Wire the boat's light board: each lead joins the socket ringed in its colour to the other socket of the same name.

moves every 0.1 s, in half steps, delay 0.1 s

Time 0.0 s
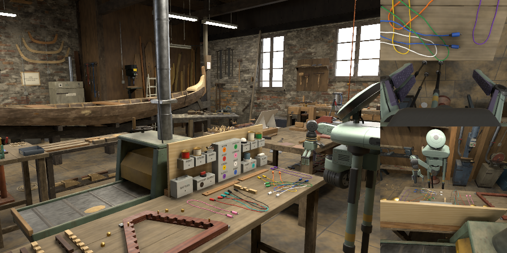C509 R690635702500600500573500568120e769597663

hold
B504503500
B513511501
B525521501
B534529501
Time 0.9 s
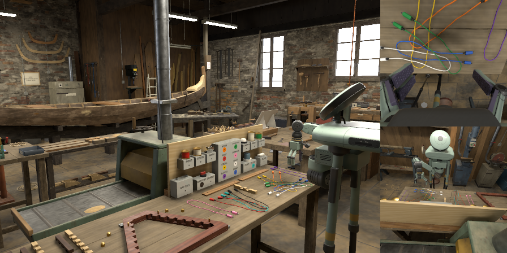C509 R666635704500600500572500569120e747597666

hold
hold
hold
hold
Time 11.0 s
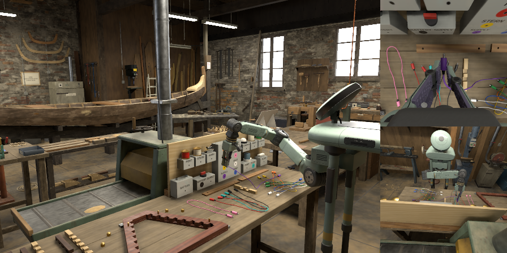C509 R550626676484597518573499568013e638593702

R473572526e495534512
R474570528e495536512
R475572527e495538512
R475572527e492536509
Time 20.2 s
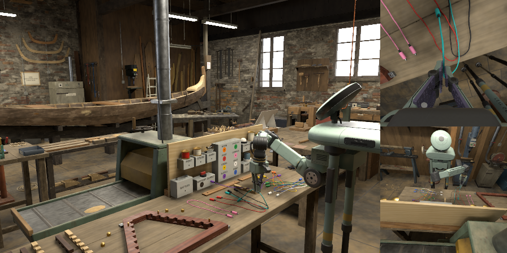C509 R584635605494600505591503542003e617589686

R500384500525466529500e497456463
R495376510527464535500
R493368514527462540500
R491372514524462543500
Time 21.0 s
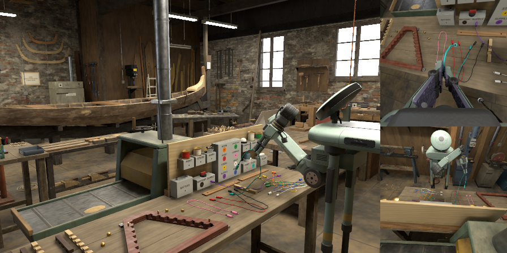C509 R582585608439578516552524582003e623576680

R489370512504470547500e531500523
R489368512499470548500e543500531
R494376511497474545500e533508529
R494384511494476542500e514516522
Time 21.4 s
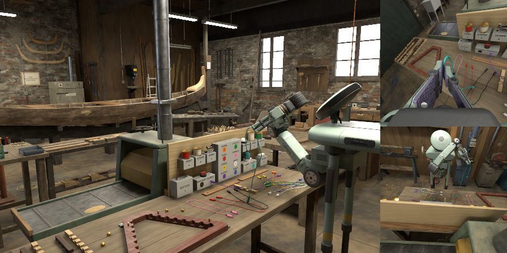C509 R581558610415553501523535591003e630575684

R492404509492480533500
R494424508493484525500
R495448504494490518500
R497470503496496511500
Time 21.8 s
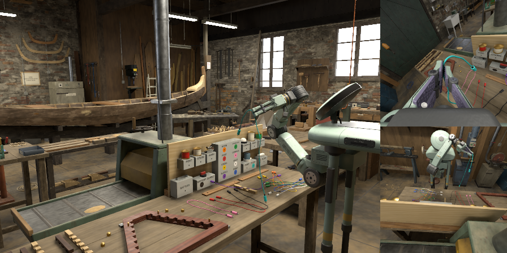C509 R580538612406533487502542591003e630578688

R497488503498498507500
hold
R498500501
hold
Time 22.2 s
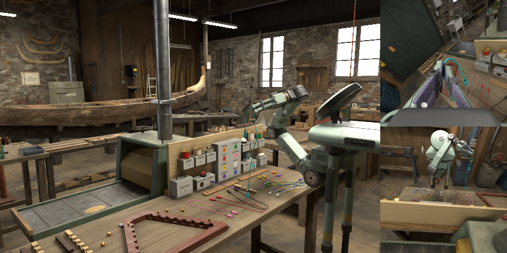C509 R580536612406530485500543590003e630579688

hold
hold
hold
hold
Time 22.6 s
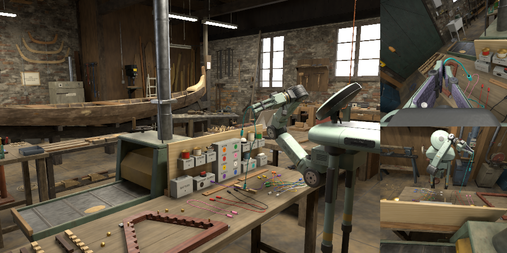C509 R580536612406530485500543590003e630578688

hold
hold
hold
hold
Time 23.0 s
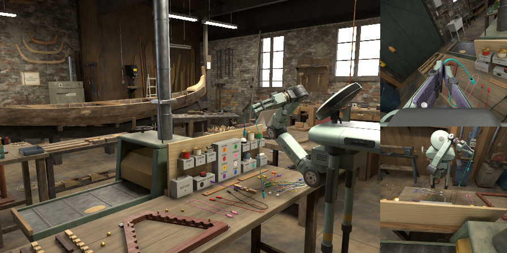C509 R580536612406530485500543590003e630578688

hold
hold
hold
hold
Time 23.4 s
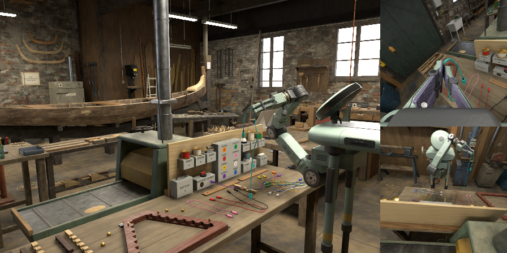C509 R580536612406530485500543590003e630578688

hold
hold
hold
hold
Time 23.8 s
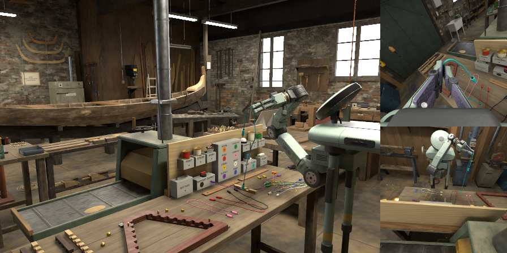C509 R580536612406530485500543590003e630578688

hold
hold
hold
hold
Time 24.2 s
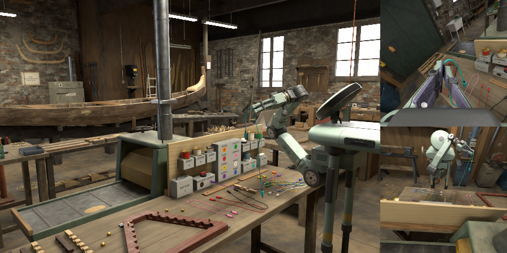C509 R580536612406530485500543590003e630578688

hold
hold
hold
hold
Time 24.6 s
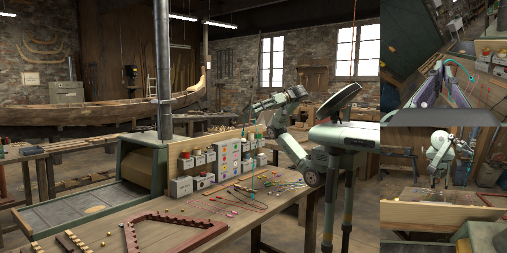C509 R580536612406530485500543590003e630578688

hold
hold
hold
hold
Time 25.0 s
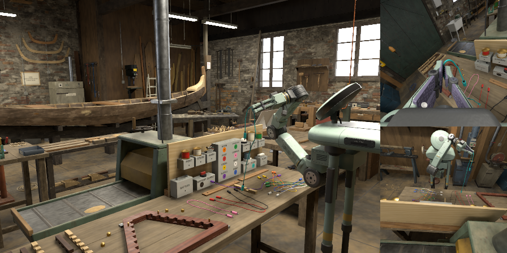C509 R580536612406530485500543590003e630578688

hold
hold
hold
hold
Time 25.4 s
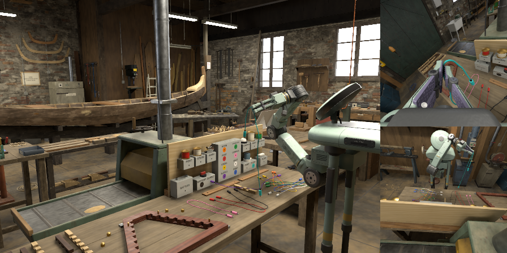C509 R580536612406530485500543590003e630578688

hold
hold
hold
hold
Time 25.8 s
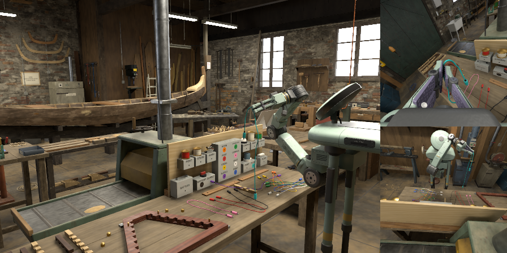C509 R580536612406530485500543590003e630578688

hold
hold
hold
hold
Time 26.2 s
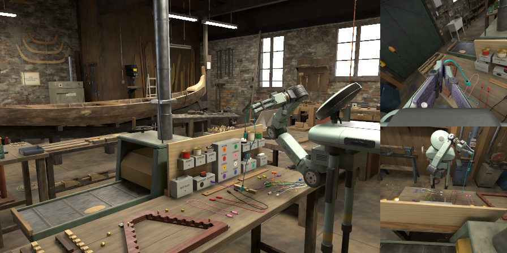C509 R580536612406530485500543590003e630578688

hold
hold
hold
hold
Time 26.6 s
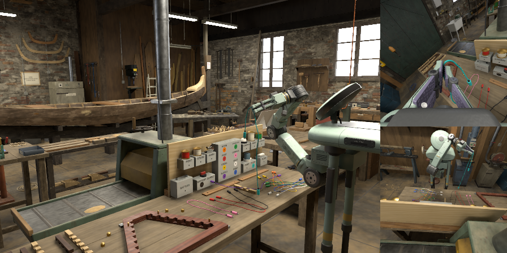C509 R580536612406530485500543590003e630578688

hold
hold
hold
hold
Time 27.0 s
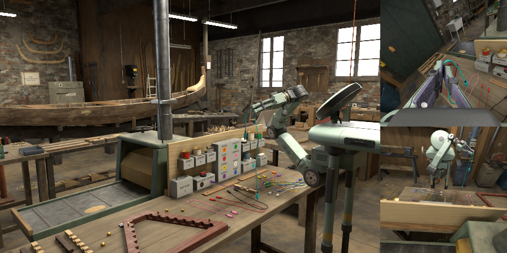C509 R580536612406530485500543590003e630578688

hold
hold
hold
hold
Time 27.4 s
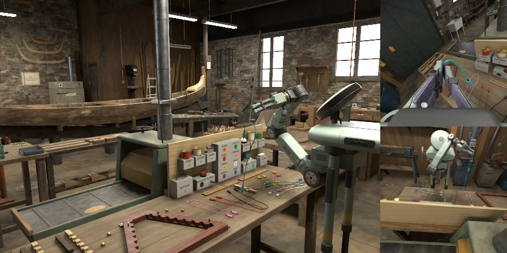C509 R580536612406530485500543590003e630578688

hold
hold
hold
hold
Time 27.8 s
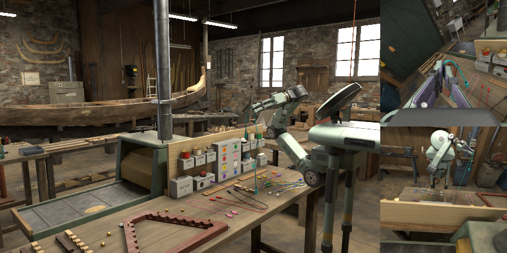C509 R580536612406530485500543590003e630578688

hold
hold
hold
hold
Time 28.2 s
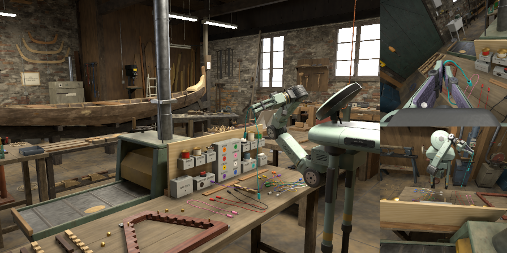C509 R580536612406530485500543590003e630578688

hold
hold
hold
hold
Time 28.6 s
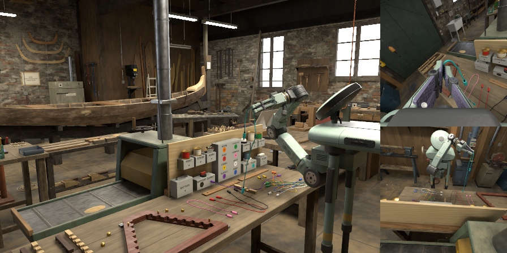C509 R580536612406530485500543590003e630578688

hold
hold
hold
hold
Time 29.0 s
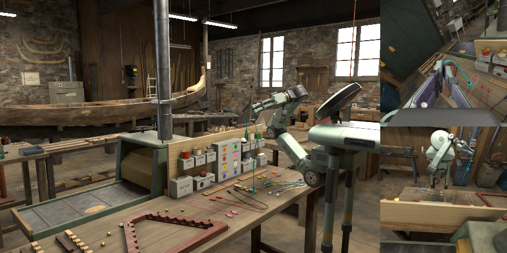C509 R580536612406530485500543590003e630578688

R503500503502500499500
R505502509503502500500
R509502519507504502500
R512500529510506502500
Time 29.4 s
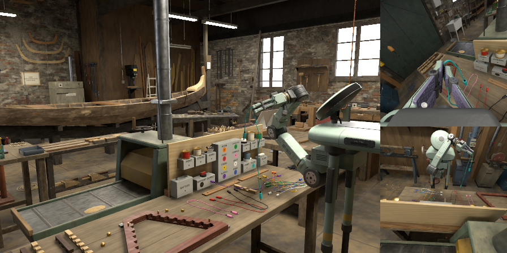C509 R580537613406530487501542591003e631578688

R518498540514508501500
R523500548518510500500
R527500559521514500500e562494526
R531500569526516499500e584490530
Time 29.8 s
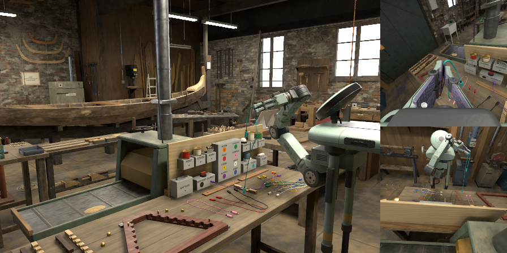C509 R585537624405530498507529595003e639579693

R537500579533520498500e601490529
R542500591537522497500e616492524
R544500600540526492500e627492515
R549498608545528488500e636492504
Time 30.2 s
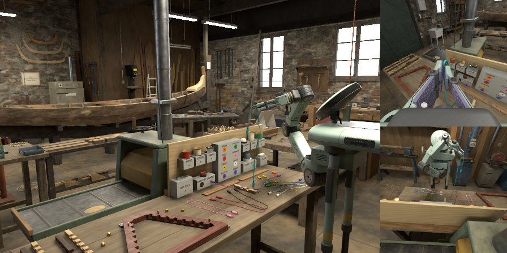C509 R593537643407530521523504597003e662577698

R553500619551532482500e638494491
R554500623551534477500e632498481
R555500630550536472500e617500476
R553498629545534469500e584506480
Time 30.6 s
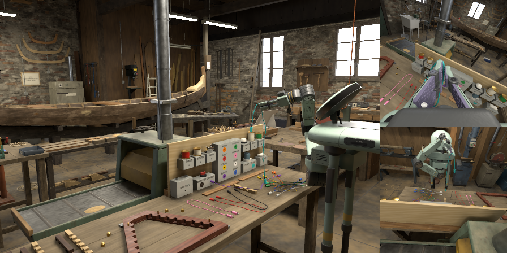C509 R603537665418531548540469586003e684577696

R553500631542532466500e563512487
R554500633538530464500e543518497
R554500633532528464500e535520501
R554500633527528464500e527524506
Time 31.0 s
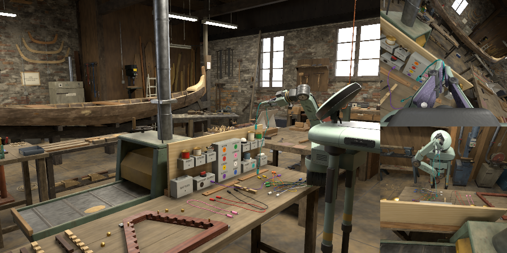C509 R615537693439530573544436563003e698579694

R553500634522526465500
R553500634521522466500
R555500637518520469500
R555500637515518471500e533520495
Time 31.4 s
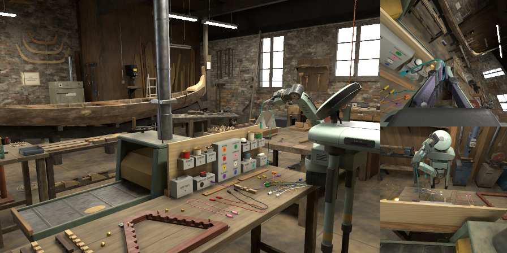C509 R626537720461530587535418545003e705584694

R554500636512516471500e526514493
R553500631509514474500e510518505
R550500631507512475500
R545500622507510478500
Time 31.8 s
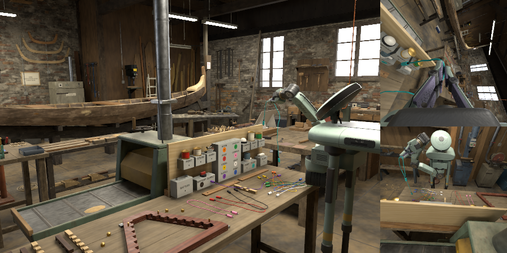C509 R639537752478531593520408535003e709588694

R543500614507508481500
R538500599505506485500
R532506589504506489500e495504507
R527512580504504489500e497504505
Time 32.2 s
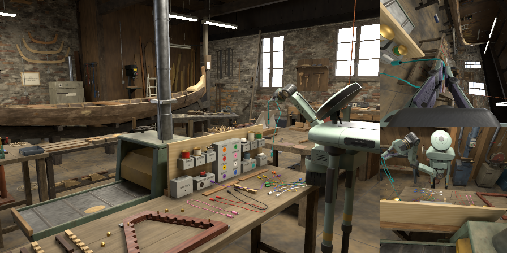C509 R648537774487530594510406532003e709589695

R524522567502504490500
R519534558502502493500
R512546545502502496500
R512556535502502496500
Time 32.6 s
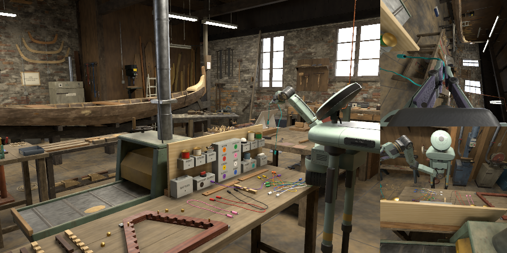C509 R653542785491530595505405530003e709592697

R507556523
R505552515500500497500
R505546503496500495500
R509542492493500495500e520514493
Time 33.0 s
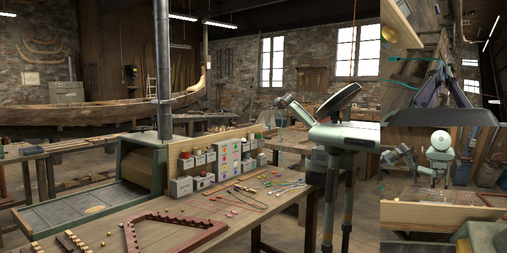C509 R655555789492530595502405530003e713601699

R517542483488500492500
R525548473484500488500
R534560466477498483500
R540570457471498482500e537498473
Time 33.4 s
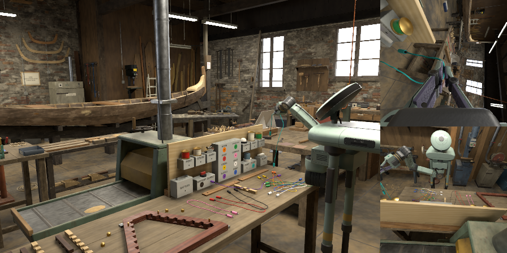C509 R659563785495538592496408538003e717603697

R547580451466498479500e542496466
R552588447462496477500e539502469
R552592447460494479500
R553592446460494479500e539506466
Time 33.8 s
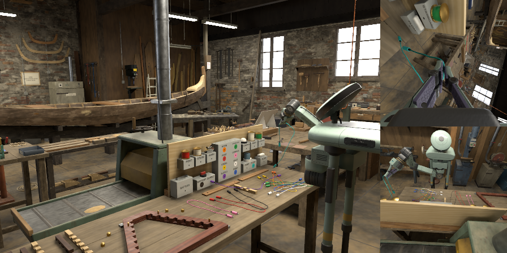C509 R669581775500560580481421559003e726603691

R553592446462492480500e541494456
R555592444459490483500e545482442
R555592447458490486500e537492452
R556594446460490487500e536494450
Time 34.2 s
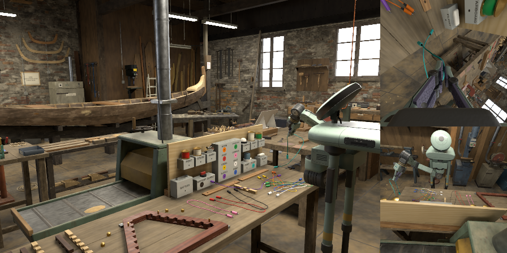C509 R680600763505579561468443576003e735603682

R553594449460488490500e533494450
R556594446459486493500e531492450
R555592447461486494500e527500455
R556594446461486497500e526504456
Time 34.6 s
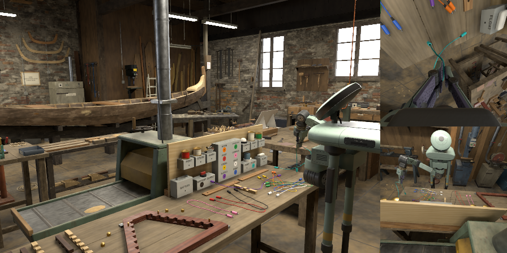C509 R693623751507594534456472585003e744603668

R555594447460484500500e524518466
R556594449461484504500e522512465
R556594449463484506500e521518469
R553586451467484508500e517508467
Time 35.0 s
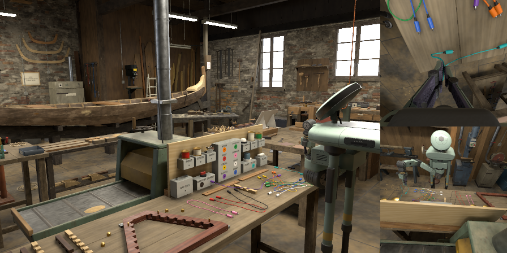C509 R705643740502600507447495584003e749606661

R533558468478490506500e509498477
R512518490
hold
R500498500500500500500
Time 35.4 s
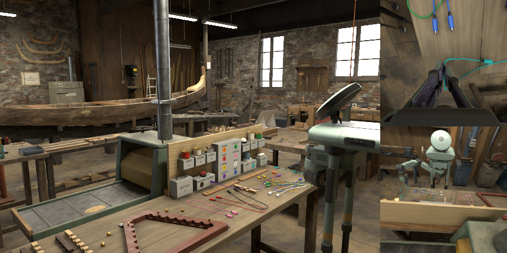C509 R709650735500600498443502582003e750606657

hold
hold
R498500501
R506512495496498501500
R524542479485494507500e511524491
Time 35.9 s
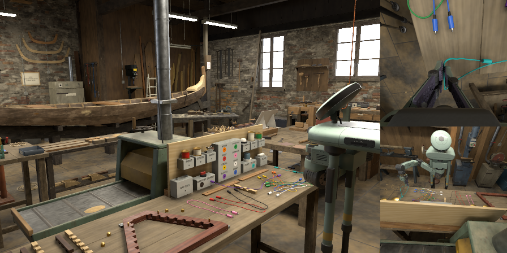C509 R709650735499600498443502582003e750606658

R536562466479490510500e512524484
R535558467481490511500e514532485
R523538478487492509500e510534494
R512520490e506526500
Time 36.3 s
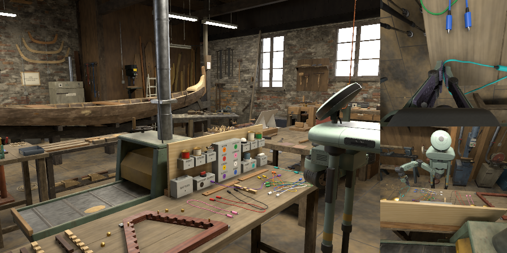C509 R715660730494599486438507578003e752611655

R505510496497500500500
R502502499
hold
hold
